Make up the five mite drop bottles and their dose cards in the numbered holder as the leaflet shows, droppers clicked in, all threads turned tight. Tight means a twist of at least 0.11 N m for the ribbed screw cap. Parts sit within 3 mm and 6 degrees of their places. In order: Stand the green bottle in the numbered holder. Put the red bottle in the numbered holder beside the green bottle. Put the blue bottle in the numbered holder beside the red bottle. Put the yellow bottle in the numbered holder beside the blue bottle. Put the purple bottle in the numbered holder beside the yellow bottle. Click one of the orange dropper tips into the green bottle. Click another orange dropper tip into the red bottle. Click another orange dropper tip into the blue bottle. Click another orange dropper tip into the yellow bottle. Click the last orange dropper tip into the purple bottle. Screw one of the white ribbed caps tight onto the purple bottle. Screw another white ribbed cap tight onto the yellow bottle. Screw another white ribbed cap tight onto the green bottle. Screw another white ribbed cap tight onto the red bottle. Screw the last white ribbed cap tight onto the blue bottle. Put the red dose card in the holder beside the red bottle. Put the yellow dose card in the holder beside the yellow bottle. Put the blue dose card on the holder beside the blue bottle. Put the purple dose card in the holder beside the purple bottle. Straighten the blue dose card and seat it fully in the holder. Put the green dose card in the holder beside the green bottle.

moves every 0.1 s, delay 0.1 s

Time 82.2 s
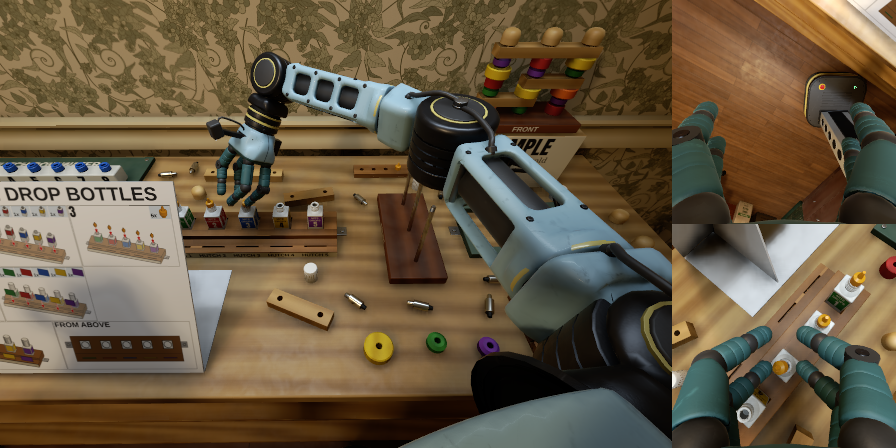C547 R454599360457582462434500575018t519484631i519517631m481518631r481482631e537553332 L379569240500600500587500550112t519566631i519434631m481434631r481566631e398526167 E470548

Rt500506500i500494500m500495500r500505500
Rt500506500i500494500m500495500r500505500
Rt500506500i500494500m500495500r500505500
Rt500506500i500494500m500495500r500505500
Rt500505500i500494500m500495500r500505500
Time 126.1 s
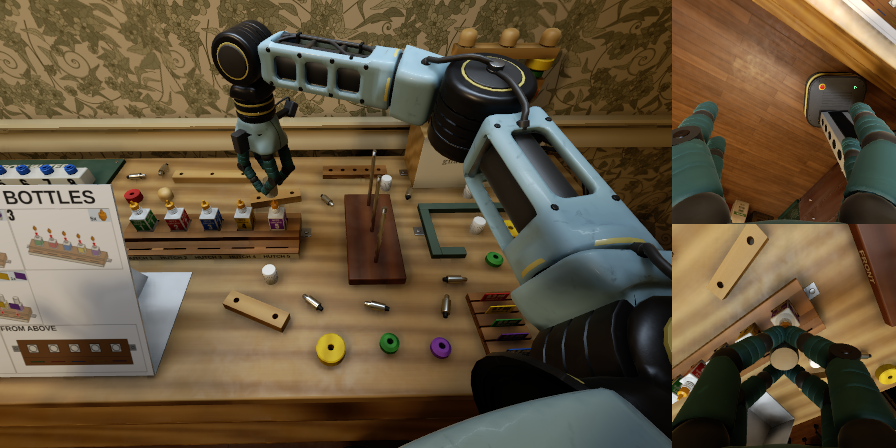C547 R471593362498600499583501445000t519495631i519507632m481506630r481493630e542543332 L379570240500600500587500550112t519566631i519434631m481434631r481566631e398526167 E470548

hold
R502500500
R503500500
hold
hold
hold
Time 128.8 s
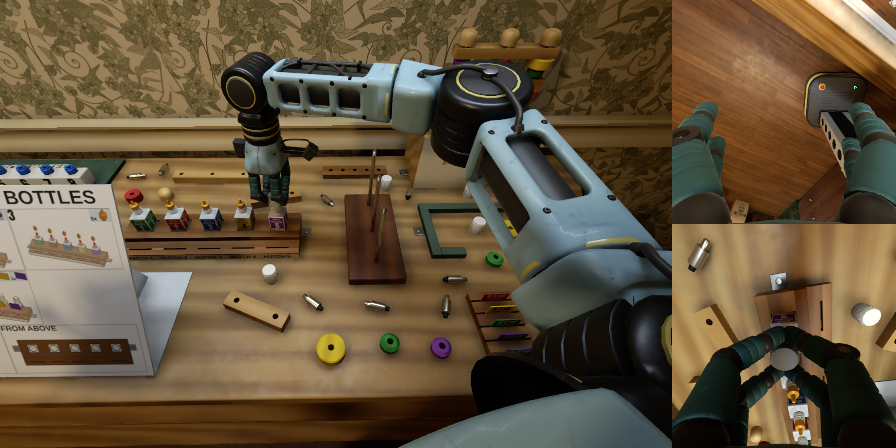C547 R472603363500600500466500406000t519496631i519506632m481505630r481495630e542544332 L379570240500600500587500550112t519566631i519434631m481434631r481566631e398526167 E470548

R501500499500579500500
R501500500500579500500
R502500500500579500500e498495499
R502500500500578500500
R502500500500578500500
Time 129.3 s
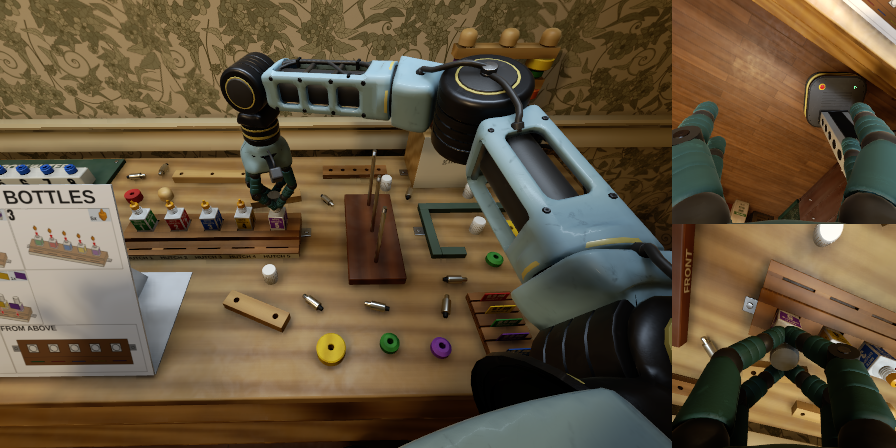C547 R472603363500600500401500483000t519496631i519506632m481505630r481495630e542543332 L379570240500600500587500550112t519566631i519434631m481434631r481566631e398526167 E470548

R501500499500578501500e500496499
R501500500500579501500
R501500500500579500500
R502500500500579500500e498496499
R502500500500578500500
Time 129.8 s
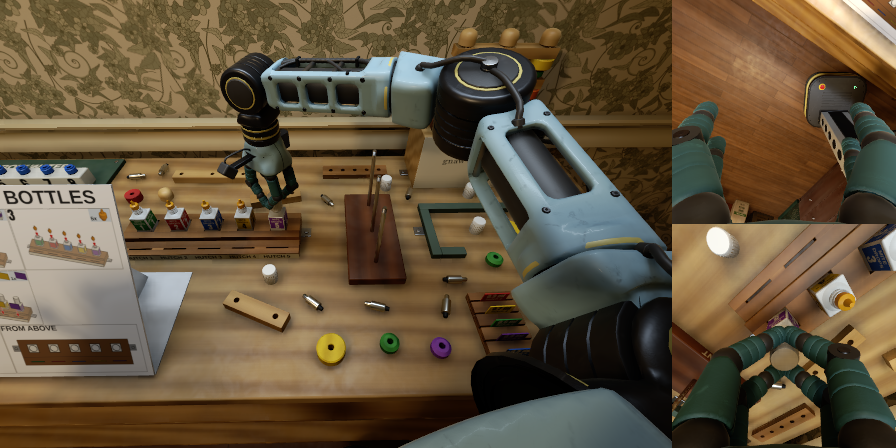C547 R472603363500600500436500577000t519496631i519506632m481505630r481495630e541541331 L379570240500600500587500550112t519566631i519434631m481434631r481566631e398526167 E470548

R502500499500578501500e499493499
R502500499500578501500
R502500500500578500500
R502500500500579500500e497494498
R501500500500579500500
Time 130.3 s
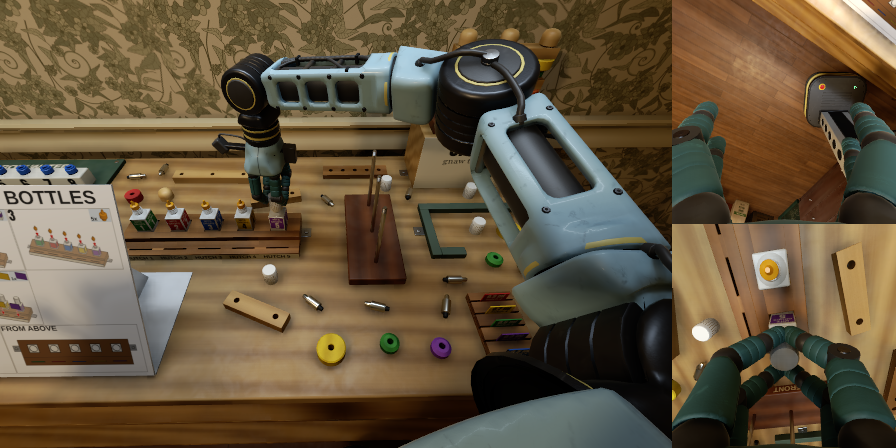C547 R472603363500600500535500594000t519496631i519506631m481505630r481495630e541539331 L379570240500600500587500550112t519566631i519434631m481434631r481566631e398526167 E470548

R501500500500579500500
R501500499500578500500e497494498
R502500499500578500500
R502500499500574500500e497493498
R501500499500553500500t500509495i500484491m500487493r500513493
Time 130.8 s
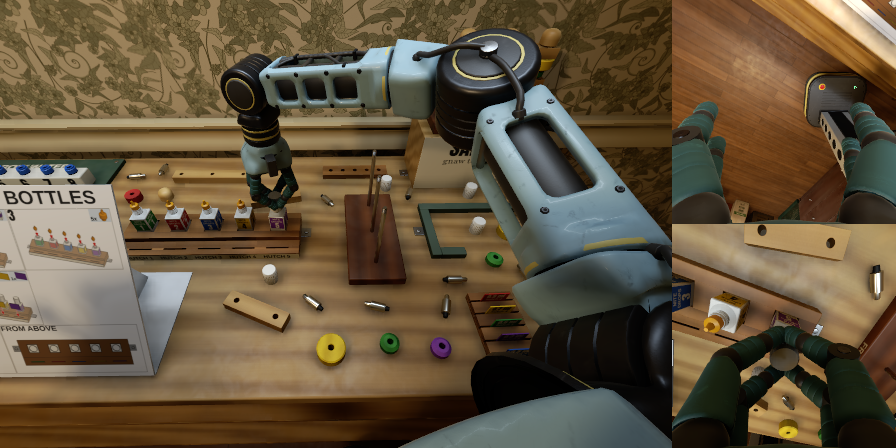C547 R472604363500600500599500517000t519496631i519506631m481505630r481495630e541537330 L379570240500600500587500550112t519566631i519434631m481434631r481566631e398526167 E470548

R501500500500525500500t500498498i500498496m500499498r500500498
R501500500500487500500t500491500i500507499m500508501r500492501
R502499500500457500500t500491500i500509500m500509501r500491501e500503501
R502499500500437500500
R502499499500427500500r500495501
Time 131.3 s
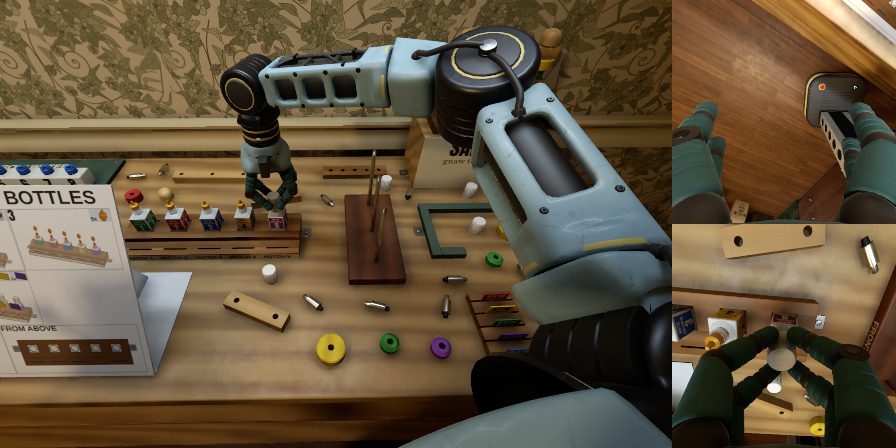C547 R472604363500600500596500528010t519486631i519513631m481513631r481487631e541537330 L379570240500600500587500550112t519566631i519434631m481434631r481566631e398526167 E470548

R501500499500424501500m500501500r500498500e501505501
R501500499500423501500
R501500500500423501500
R501499500500422500500
R502499500500422500500e500506501
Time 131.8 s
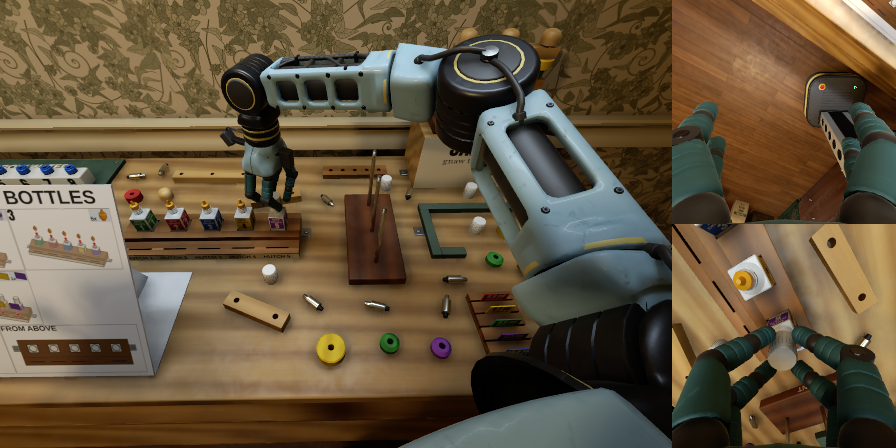C547 R472603362500600500526500597013t519485631i519515631m481514631r481485631e541539331 L379570240500600500587500550112t519566631i519434631m481434631r481566631e398526167 E470548

R502499500501422500500
R502500499500423500500
R501499499500423500500e500506501
R501499499500423500500
R501499500500423500500e500503500
